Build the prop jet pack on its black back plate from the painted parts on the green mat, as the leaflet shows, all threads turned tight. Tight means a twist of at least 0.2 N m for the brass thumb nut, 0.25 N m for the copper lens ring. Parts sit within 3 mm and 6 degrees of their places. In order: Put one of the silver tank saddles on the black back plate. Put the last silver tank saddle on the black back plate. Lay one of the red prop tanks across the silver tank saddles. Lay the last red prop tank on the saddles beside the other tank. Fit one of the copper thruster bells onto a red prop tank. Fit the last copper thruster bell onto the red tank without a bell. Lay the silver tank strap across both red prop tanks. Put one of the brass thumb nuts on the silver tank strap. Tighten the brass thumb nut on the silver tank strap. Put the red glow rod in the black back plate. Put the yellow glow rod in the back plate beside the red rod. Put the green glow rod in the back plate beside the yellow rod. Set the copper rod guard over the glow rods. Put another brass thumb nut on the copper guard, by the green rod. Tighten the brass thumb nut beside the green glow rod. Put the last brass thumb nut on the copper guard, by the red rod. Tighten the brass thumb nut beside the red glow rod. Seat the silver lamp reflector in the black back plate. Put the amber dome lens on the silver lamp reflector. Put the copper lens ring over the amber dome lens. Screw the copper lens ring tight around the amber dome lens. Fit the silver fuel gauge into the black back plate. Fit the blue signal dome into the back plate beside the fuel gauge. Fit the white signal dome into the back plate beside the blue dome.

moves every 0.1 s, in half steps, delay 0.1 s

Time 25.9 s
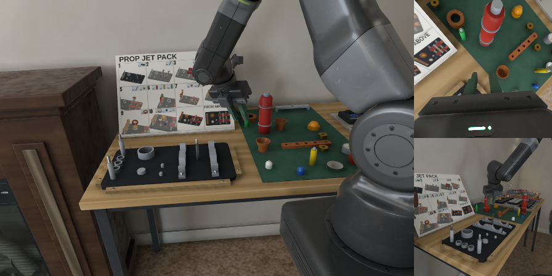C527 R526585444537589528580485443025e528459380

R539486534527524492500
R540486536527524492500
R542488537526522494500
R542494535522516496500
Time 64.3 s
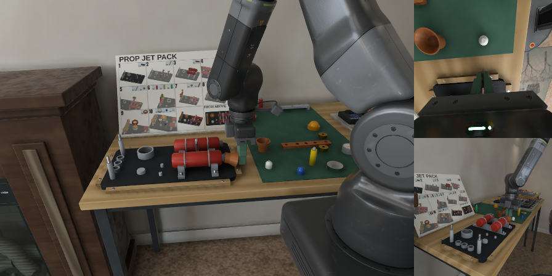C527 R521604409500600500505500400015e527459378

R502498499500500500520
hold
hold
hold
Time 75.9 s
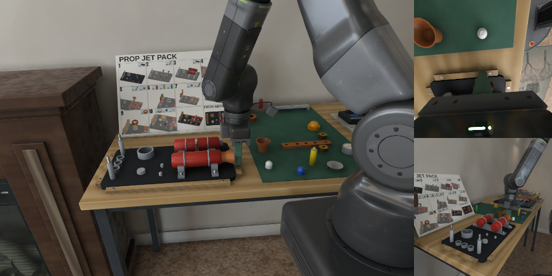C527 R518605409500600500505500400000e525459377

R508498499500500500500
hold
hold
hold
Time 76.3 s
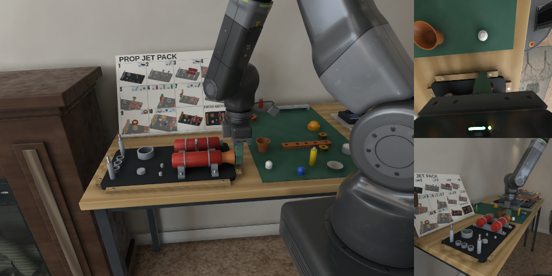C527 R519604409500600500505500400000e526459378

R502500499
hold
R507496508500498496540
R520488524501498487540
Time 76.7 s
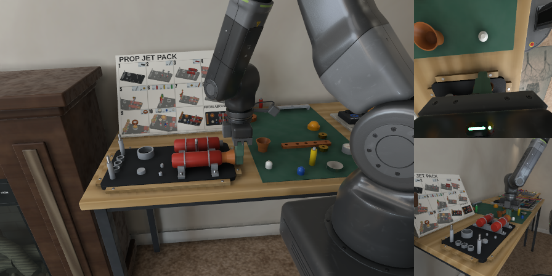C527 R520604409501600500506500400000e526459378

R530484538501498476540
R534482543503496469540
R536482544504496466540
R536480544504496466520
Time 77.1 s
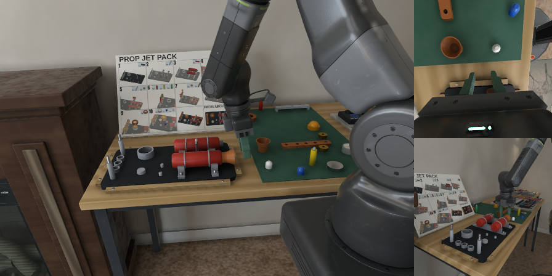C527 R526601418520598501508500400047e526460379

R536478542504496466500
R536478542503496464500
R533480541503496469500
R530482538503496475500
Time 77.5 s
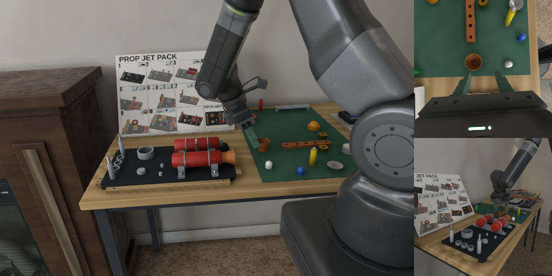C527 R533597428544590505511500401056e524463383

R523486525502498484500
R511492511
hold
hold
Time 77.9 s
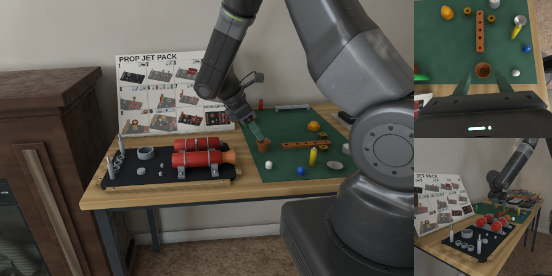C527 R537594432552585506512500401056e524465386

hold
hold
hold
R501500497
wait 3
R517520500
R529540502
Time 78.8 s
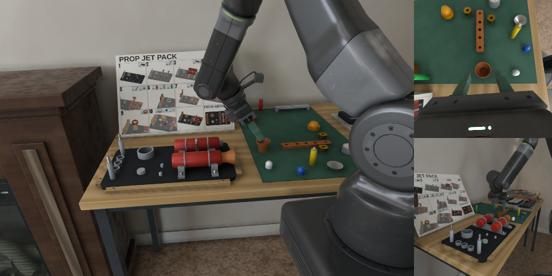C527 R537594432552585506512500401056e524465386

R529540502499500498500
R522530500
R513516499
hold
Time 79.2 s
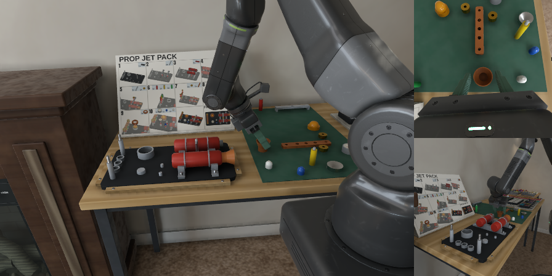C527 R542603433553585506512499401056e523470392

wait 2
R502498499500500500460
R502498499500500500460
R501500497501500502460
hold
